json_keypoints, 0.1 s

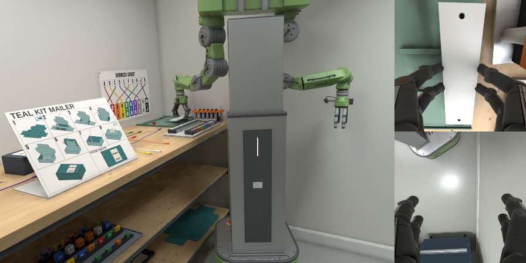R 40 -479 37, 0 0 -100, 89 -46 0, 126, tips 18 -74 147, 18 74 147, -18 74 147, -18 -74 147. L 450 431 42, 1 0 -100, -42 -91 -1, 50, tips 18 33 146, 18 -33 146, -18 -33 146, -18 33 146. Base. Camera -1508 200 370, 97 6 -22, 5 -100 -5
{"right": {"points": [40.3, -478.8, 156.9, -24.7, -444.8, 37.1, 104.8, -512.6, 36.7], "thumb": [18.4, -73.8, 146.7], "index": [18.4, 73.7, 146.7], "middle": [-18.4, 73.7, 146.7], "ring": [-18.4, -73.7, 146.7]}, "left": {"points": [448.9, 431.2, 162.3, 434.9, 399.6, 42.2, 464.7, 463.3, 42.5], "thumb": [18.3, 33.0, 146.3], "index": [18.4, -33.2, 146.3], "middle": [-18.4, -33.2, 145.9], "ring": [-18.4, 33.1, 146.2]}, "base": [0.0, 0.0, 0.000]}

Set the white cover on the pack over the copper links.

{"right": {"points": [40.3, -478.6, 157.0, -24.7, -444.6, 37.1, 104.8, -512.4, 36.8]}, "left": {"points": [449.1, 431.2, 167.2, 438.0, 406.0, 47.1, 461.6, 456.6, 47.3], "thumb": [18.3, 17.3, 142.8], "index": [18.4, -9.7, 140.5], "middle": [-18.4, -10.6, 140.3], "ring": [-18.4, 10.4, 140.7]}, "base": [-0.1, 0.0, 0.000]}
